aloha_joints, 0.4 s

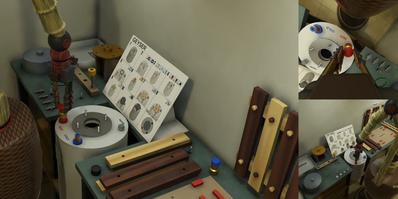R joints -24 -8 45 123 0 21 164, 321 131 97, -1 0 -100, -63 77 0, 34. Torso joints 262. Base. Camera 5 -1181 986, 40 75 -54, 90 -43 7
[-0.415, -0.144, 0.788, 2.141, 0.008, 0.362, 2.863, 0.26, 0.262, 0.000, 0.000, 0.000]

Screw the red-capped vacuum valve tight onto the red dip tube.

[-0.423, -0.147, 0.790, 2.143, -0.018, 0.356, 2.946, 0.22, 0.262, 0.000, 0.000, 0.000]
